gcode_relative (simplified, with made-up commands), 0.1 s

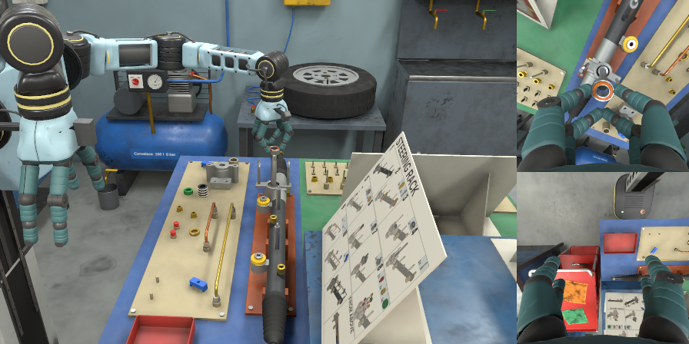R 308 -361 411, 0 0 -100, 0 100 0, 112, tips 19 -66 131, 19 66 131, -19 66 131, -19 -66 131. L 555 322 186, 0 0 -100, -88 -48 0, 25, tips 18 20 131, 19 -21 131, -19 -6 126, -19 5 127. Base. Camera 594 -893 757, -5 88 -47, 100 6 0

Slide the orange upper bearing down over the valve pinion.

T2 G91 G1 X0.0 Y0.0 Z-2.3 A0.0 B0.0 C0.0 S10.8
